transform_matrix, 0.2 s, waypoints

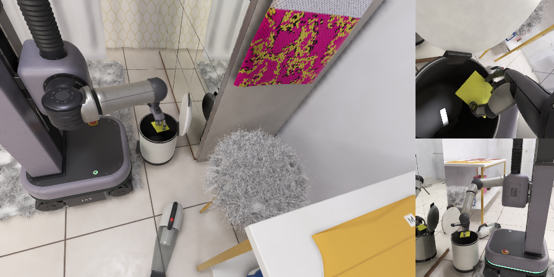R 395 60 284, 0 0 -100, 28 -96 0, 36, tips 15 10 102, 14 81 102, 5 37 54, -9 36 47. Camera 213 -658 1197, 36 50 -79, 92 -31 23
matrix: 0.961 0.278 -0.001 0.395 0.278 -0.961 -0.004 0.060 -0.002 0.004 -1.000 0.284; gripper: 0.036; thumb: 0.015 0.010 0.102; index: 0.014 0.081 0.102; middle: 0.005 0.037 0.054; ring: -0.009 0.036 0.047

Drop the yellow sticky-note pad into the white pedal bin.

matrix: 0.961 0.277 0.000 0.395 0.277 -0.961 -0.005 0.060 -0.002 0.005 -1.000 0.284; gripper: 0.022; thumb: 0.014 0.029 0.095; index: 0.015 0.050 0.099; middle: 0.005 0.036 0.056
